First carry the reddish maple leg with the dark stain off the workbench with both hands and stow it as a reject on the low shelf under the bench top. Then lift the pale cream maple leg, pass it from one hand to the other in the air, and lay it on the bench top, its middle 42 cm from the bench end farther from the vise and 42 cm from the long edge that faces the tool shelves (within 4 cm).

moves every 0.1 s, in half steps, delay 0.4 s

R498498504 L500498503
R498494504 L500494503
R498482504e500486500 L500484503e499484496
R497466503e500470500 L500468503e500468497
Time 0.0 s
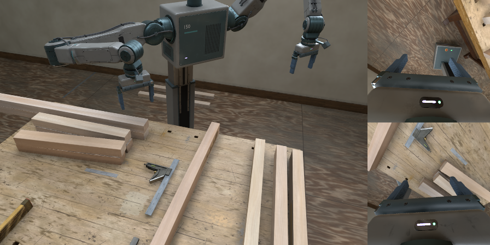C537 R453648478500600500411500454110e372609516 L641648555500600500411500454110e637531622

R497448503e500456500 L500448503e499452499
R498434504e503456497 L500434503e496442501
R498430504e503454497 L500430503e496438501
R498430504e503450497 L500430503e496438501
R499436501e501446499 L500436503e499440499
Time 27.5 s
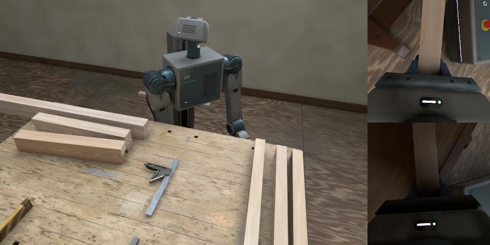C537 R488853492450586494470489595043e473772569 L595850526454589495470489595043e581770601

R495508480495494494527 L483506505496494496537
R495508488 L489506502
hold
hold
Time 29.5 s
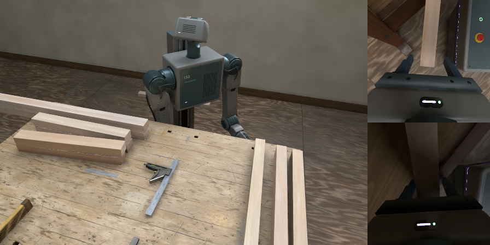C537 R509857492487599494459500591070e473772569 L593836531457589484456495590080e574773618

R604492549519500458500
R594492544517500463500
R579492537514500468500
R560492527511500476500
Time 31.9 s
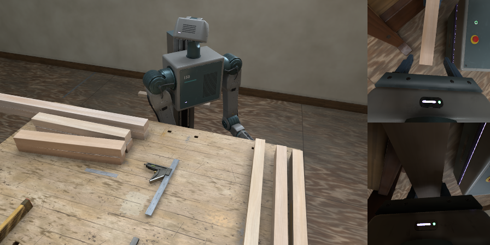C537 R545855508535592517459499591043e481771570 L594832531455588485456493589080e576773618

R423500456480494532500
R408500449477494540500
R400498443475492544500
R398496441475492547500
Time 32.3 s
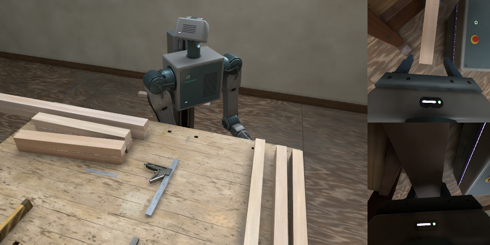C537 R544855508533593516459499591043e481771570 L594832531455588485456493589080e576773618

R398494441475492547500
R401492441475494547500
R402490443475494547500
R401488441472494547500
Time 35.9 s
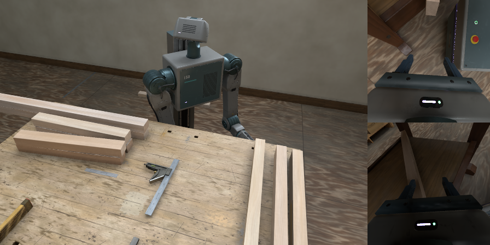C537 R477831489419552475478513597070e478771575 L594832531455588485456493589080e576773618

R424472634507524496500
R428474635509524495500
R429474637510522493500
R434474638510522491500
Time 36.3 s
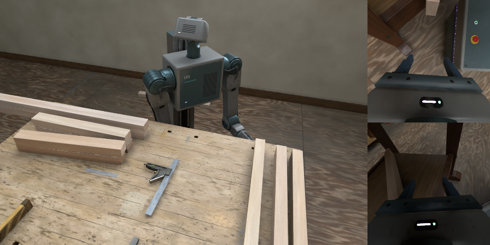C537 R461825511413548490495511599070e468770592 L594832531455588485456493589080e576773618

R435474640512520489500
R438474640512520489500
R438474640513518488500
R441474640512518486500
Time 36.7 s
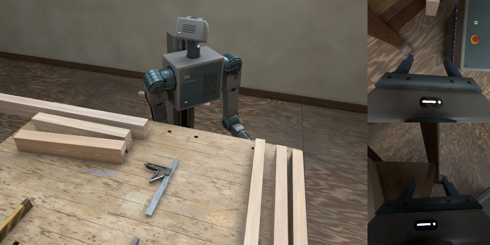C537 R452822529414551501505507600070e461767603 L594832531455588485456493589080e576773618

R441474640512518486500
R444474637512518486500
R448476628512516486500
R456480612511514488500
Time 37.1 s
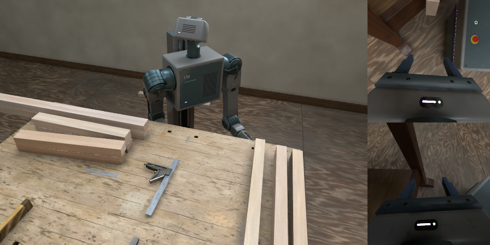C537 R442818551418556513516500599070e452759619 L594832531455588485456493589080e576773618

R466482590508510490500
R475488565505508493500
R485492540
hold
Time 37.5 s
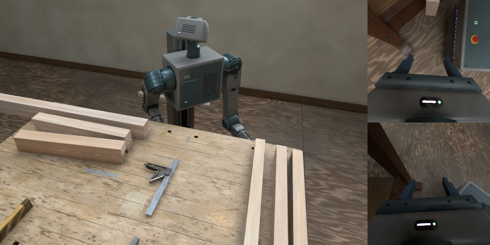C537 R434815572424561524524493597070e442748633 L594832531455588485456493589080e576773618

hold
R500498503501500499500
R499498501
hold
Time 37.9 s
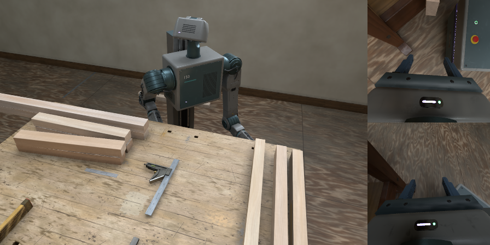C537 R430813582428563528528489595070e436739641 L594832531455588485456493589080e576773618

hold
hold
R500498500 L500496500
R500492500 L500492500
R500484500e501488499 L500484500e500486500
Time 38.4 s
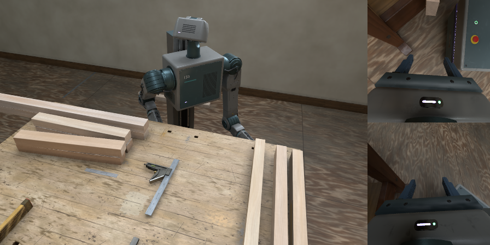C537 R430813583428563529528488595070e436739641 L594832531455588485456493589080e576773618

R500476500e501478499 L500476500e500476500
R500466500e500466497 L500466500e500464500
R500460500e500460497 L500458500e500456500
R500450500e501452499 L500448500e500450500
R500442500e500446500 L499440501e501446501
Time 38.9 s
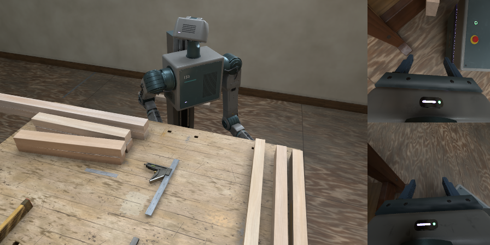C537 R430812583428563529528488595070e436738641 L594832531455588485456493589080e576772618

R500432500e500442503 L499432501e500444503
R499430501e501440504 L499430501e500444503
R499434501e500442503 L500434500e501444501
R499442501e500444500 L500440500e500444500
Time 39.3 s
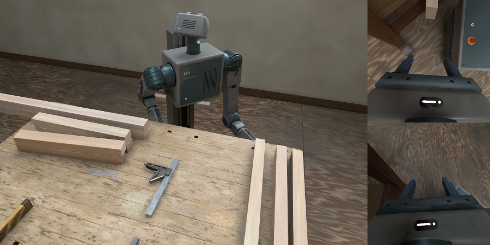C537 R430805583428563529528488595070e436730641 L594825531455588485456493589080e576764618

R500444500e501446499 L500444500e500444500
R500444500e501446499 L500442500e500444500
R500446500e501446499 L500444500e500444500
R499444501e501444499 L500442500e500444500
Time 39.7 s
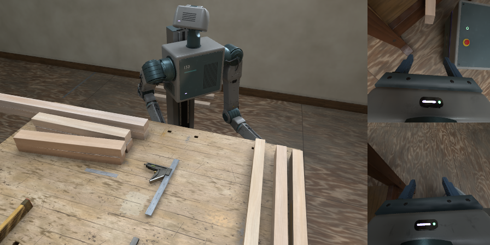C537 R430796583428563529528488595070e436723642 L594815531455588485456493589080e576758618

R499444501e501444499 L500444500e500444500
R499442501e500444500 L500442500e500444500
R500442500e501444499 L500442500e500444500
R500444500e501444499 L499442501e500444500
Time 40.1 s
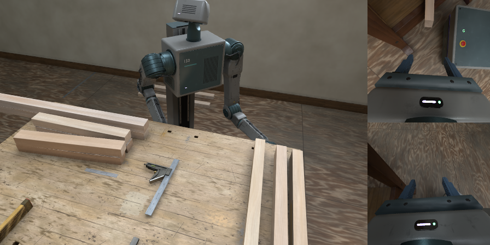C537 R430787583428563529528488595070e436714642 L594807531455588485456493589080e576749618

R500444500e501444499 L499444501e500442500
R499442501e501444499 L499440501e500442500
R499440501e500444500 L500440500e500442500
R499442501e500444500 L500440500e500444500
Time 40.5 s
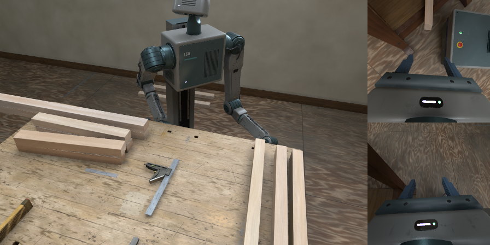C537 R430778583428563529528488595070e436705642 L594798531455588485456493589080e576740618

R500442500e501446499 L500442500e500444500
R500444500e501446499 L500444500e500444500
R500444500e501446499 L500444500e500444500
R499444501e501446499 L500444500e500444500
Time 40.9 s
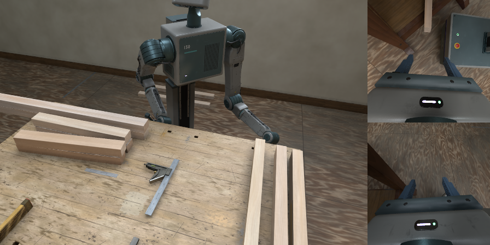C537 R430768583428563529528488595070e436694642 L594788531455588485456493589080e576729618

R499444501e501446499 L499444501e500444500
R499444501e501446499 L499444501e500444500
R500442500e501444499 L499442501e500444500
R500444500e501444499 L500442500e500442500
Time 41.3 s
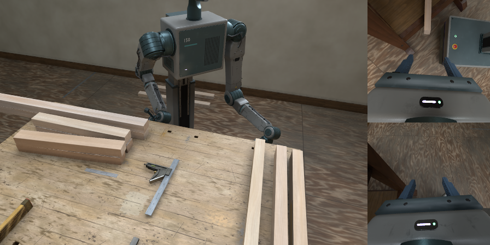C537 R430761583428563529528488595070e436688642 L594780531455588485456493589080e576723618

R500442500e501444499 L500440500e500442500
R499442501e500444500 L500440500e500442500
R499442501e500444500 L500442500e500444500
R499444501e500444500 L499442501e500444500
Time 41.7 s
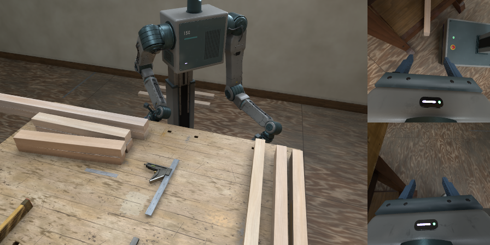C537 R430752583428563529528488595070e436679642 L594772531455588485456493589080e576714618

R499442501e500444500 L499440501e500444500
R500442500e501444499 L499442501e500444500
R500442500e501444499 L500442500e500444500
R500442500e501444499 L500444500e500444500
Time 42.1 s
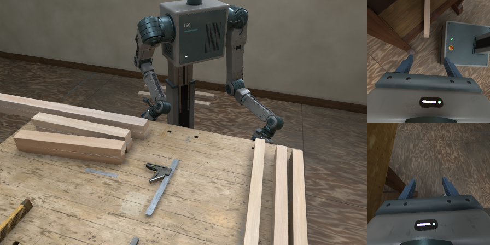C537 R430743583428563529528488595070e436670642 L594763531455588485456493589080e576705618

R499442501e501444499 L500442500e500444500
R499444501e501444499 L500442500e500444500
R499444501e501444499 L499442501e500444500
R499446501e500446497 L499444501e500444500
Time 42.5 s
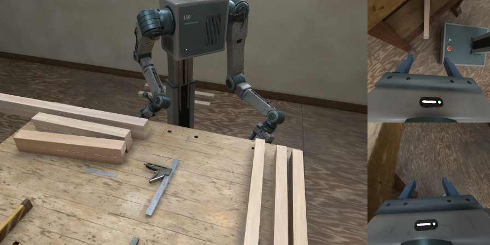C537 R430734583428563529528488595070e436662642 L594754531455588485456493589080e576696618

R500450500e500448497 L499448501e500444500
R500456500e500450494 L499456501e500444500
R500464500e500460494 L500464500e501454499
R500472500e500470497 L500474500e501466499
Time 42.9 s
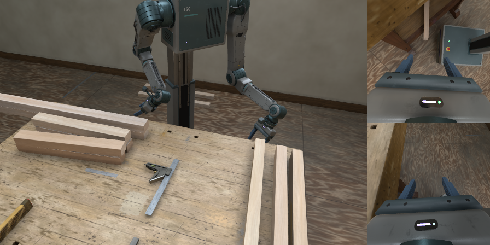C537 R430726583428563529528488595070e436653642 L594745531455588485456493589080e576687618

L500482500
R499490501
hold
R499496501 L499496501
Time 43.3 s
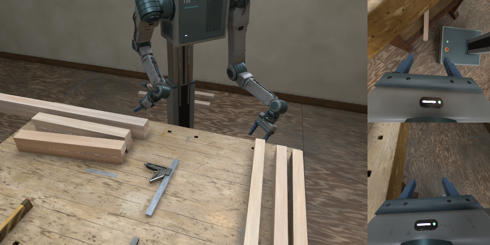C537 R430718583428563529528488595070e436644641 L594738531455588485456493589080e576678618

hold
hold
R505494490500496497510 L496494501503498503520
R511490479500492494500 L490490501507496507500
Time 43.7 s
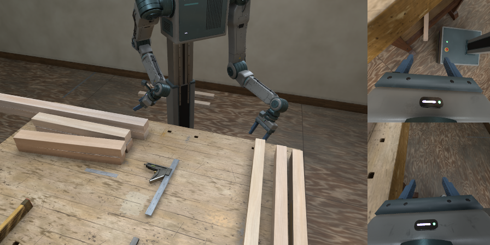C537 R430717583428563529528488595070e436643641 L594736531455588485456493589080e576677618

R524480454499484487500 L479482503512490516500
R537472431500476482500 L469476504517486522500
R550464409498468474500 L460468504523482528500
R561460394499462472500 L455464503527482532500
R567460383500458470500 L452464503528480537500
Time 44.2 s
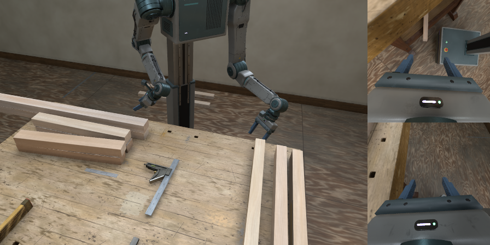C537 R430716582428564528527488596070e436643641 L593736531454588485455491589080e576677618

R571460376500458470500 L450464505529480538500
R574462371499458472500 L450466505529480538500
R576462369499458472500 L450466505531480537500
R579466369498460474500 L450466502529480535500
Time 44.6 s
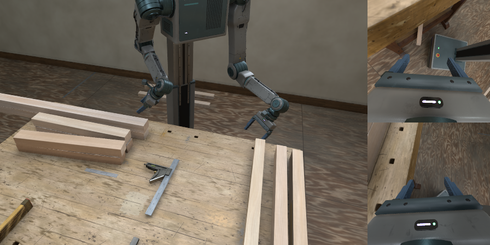C537 R437712570433572517511486598080e440646640 L588732532444582490450476583100e576677616

R582468370500460476500 L450466502531480537500
R583472371500462479500 L450468502531480537500
R583474371500464479500 L452468503531480537500
R586478371501464480500 L452470503531482537500
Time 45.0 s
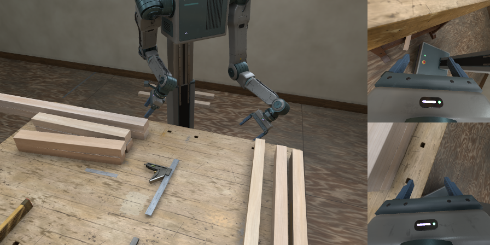C537 R448706550443582503486486598080e446654632 L580727532429571496449453572100e577676613

R586480371502466482500 L453470502529482538500
R587482373501468483500 L453470502529482538500
R587484375502468485500 L453472502531480537500
R590486376501470486500 L455472501531480537500
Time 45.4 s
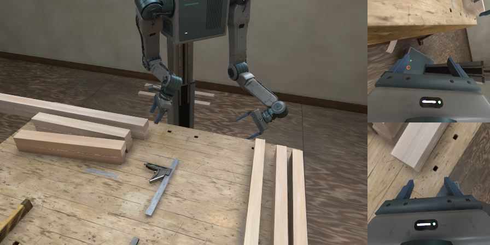C537 R463701526456589491462490592080e454668611 L572722532416554498454430554100e576676612

R591486377501470486500 L455474501531482537500
R592488379502470487500 L456476499531482537500
R594488380502470487500 L456478499531482537500
R596490383503472489500 L456480499529482535500
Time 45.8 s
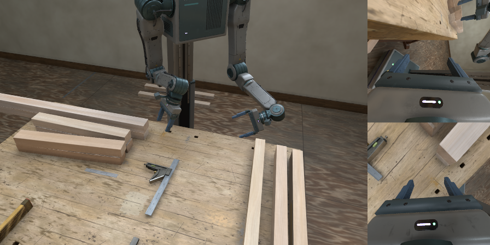C537 R475699509465593486447493585080e459674596 L565718532408539497463416540100e575676612

R599490386503472489500 L459480499529484535500
R605490389503472489500 L463482498525486531500
R609492394502472490500 L470484500521488527500
R613492398500474492500 L477488502516490521500
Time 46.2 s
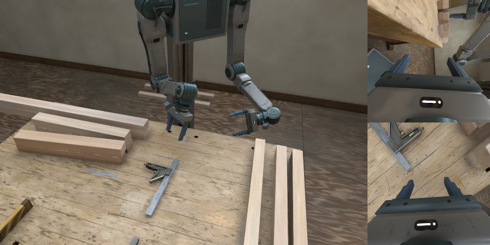C537 R491698487475595482432496574080e470677571 L558714532402518491480404519100e571677614

R618494404502474493500 L484492501511492515500
R622494411502474493500 L490494501507496507500
R627496417502474496500
R631498424500474497500
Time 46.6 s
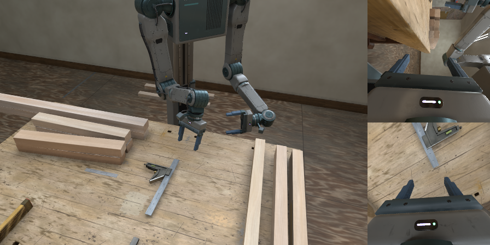C537 R505697471482596481423498564080e478675558 L552712532401505486494400505100e568677615

R634498430500474497500
R638498438499474499500
R640498443499476499500
R640498449499476499500
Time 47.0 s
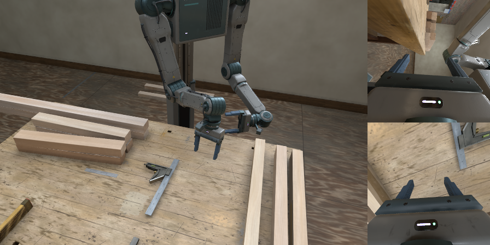C537 R524696456487597480415500553080e490670544 L550711532401500483500400500100e567677616

R637500454497478500500
R624500464497480500500
R606500474497484500500
R579500483497488500500
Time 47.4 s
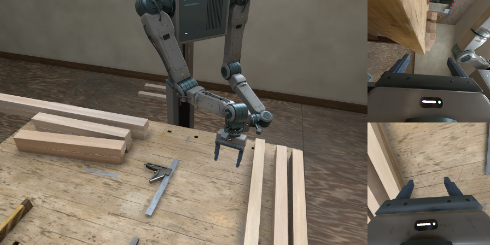C537 R545697445490597479409500541080e504660533 L550711532401500483500400500100e566677616

R553498490499492499500
R529498496
L499498501
hold
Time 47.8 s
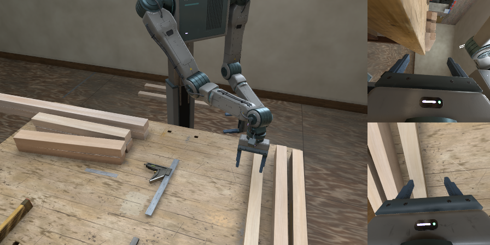C537 R565697438492597477405499530080e515649523 L551711532401500483500400500100e566677616

hold
hold
R497508500
R499524499
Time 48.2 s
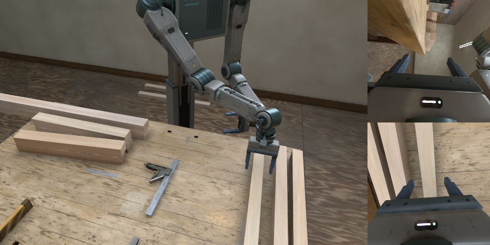C537 R572697436493597477404500527080e518644520 L550711532401500483500400500100e566677616

R497548494
R498566491
R496576493
R496574493
R496558496
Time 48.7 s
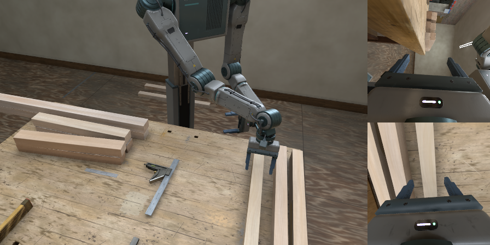C537 R572699436494597477404500527080e518644520 L551711532401500483500400500100e567677616

R494538497
R496520501
R497508503
hold
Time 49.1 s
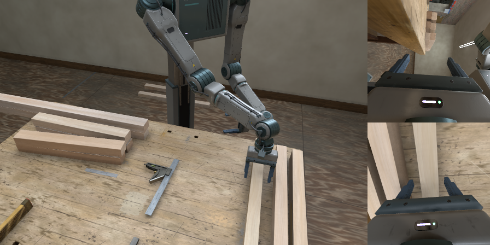C537 R572710435493597477404500527080e518642516 L551711532401500483500400500100e567677616

R499498501500500500460
R499498501500500500460
R499496501500500500460
hold
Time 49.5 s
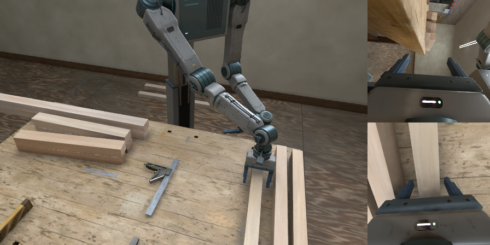C537 R572715434494597477404500527080e518640514 L551711532401500483500400500100e567677616

R497496503
R497496503500500500460
R499496501500500500460
R499496501500500500490
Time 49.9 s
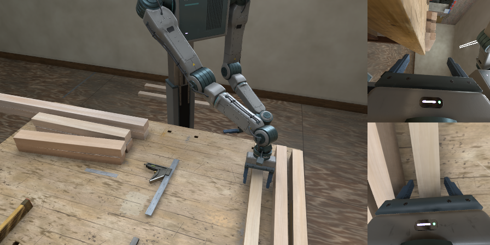C537 R572715434494597477404500527080e518640514 L551711532401500483500400500100e567677616

R497496503500500500490
R491496508500498500490
R481496515503496500500
R462496529507490499500
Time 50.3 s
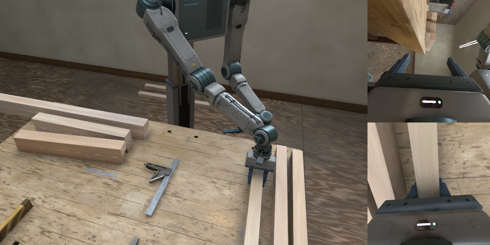C537 R572715434493597477404500527043e518640514 L550711532401500483500400500100e567677616

R441498545511486498500
R422496565516482497500
R411496581521480497500
R408496589523480498500
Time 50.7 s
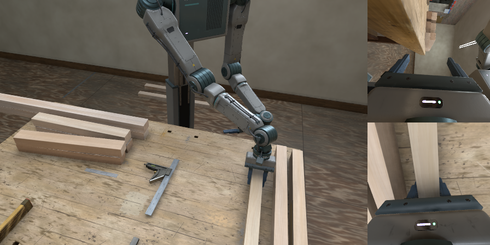C537 R571715434494597477404500526043e517641515 L551711531401500483500400500100e567677616

R409494593524480497500
R413494595524482497500
R416494598523484498500
R420494602523486498500
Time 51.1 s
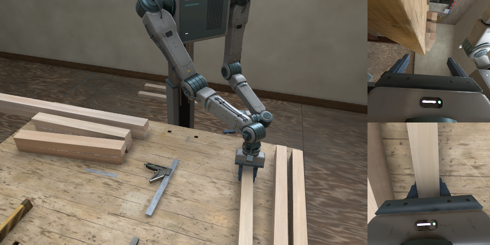C537 R559716443497598482401500517043e507657529 L550711531401500483500400500100e566677616

R420494605521488500500
R422492608521490500500
R427492610521492500500
R431492611521494500500
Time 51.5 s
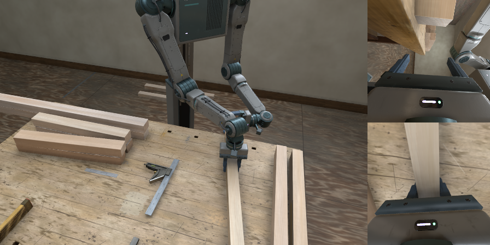C537 R548716455500600491400500507043e500664537 L551711531401500483500400500100e566677616

R435492613521496500500
R436492612520498501500
R441492610518498502500
R447492599517500501500
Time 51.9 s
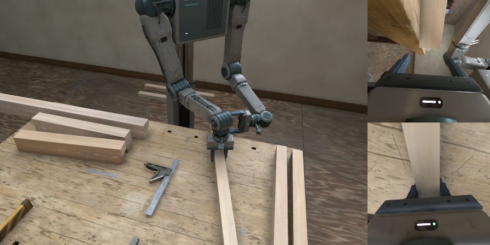C537 R536716471500600500400500500043e492671550 L551711531401500483500400500100e567677616

R457492587516500499500
R468494564511502501500
R479494546508502500540
R489494526507504502540
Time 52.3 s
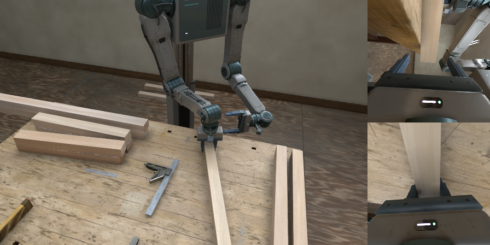C537 R526716488500600508400500496043e485674563 L551711532401500483500400500100e567677616

R495494515506504500540
R497492508506504500540
R497496503503502500526
hold
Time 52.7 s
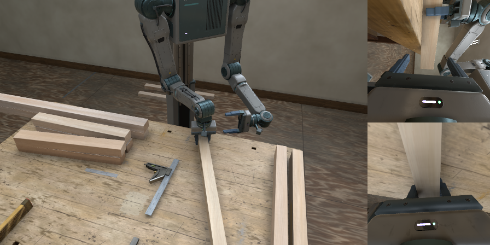C537 R520716499499599513400500495043e482675572 L550711532401500483500400500100e567677616

hold
hold
R500498500
R501498489499500499500
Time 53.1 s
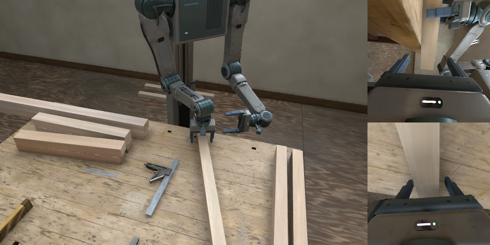C537 R520715501499599516400500496083e481675573 L550711532401500483500400500100e567677616

R501498472497500500500
R502498436493500498500
R503498405489500499500
R505498377487500498500
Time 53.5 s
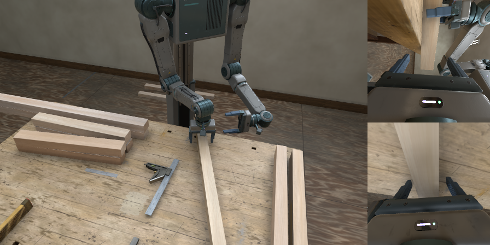C537 R520715500499599516400500496090e481675572 L551711532401500483500400500100e567677616

R506498360486500499500
R506498352486500499500
R505496347483500499500
R505496347483500499500
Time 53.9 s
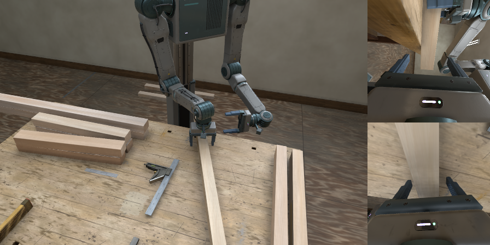C537 R520715493500599513400500496090e480675565 L551711532401500483500400500100e567677616

R505496347483500499500
R506496349483500499500
R508496347483500499500
R506496346483500499500
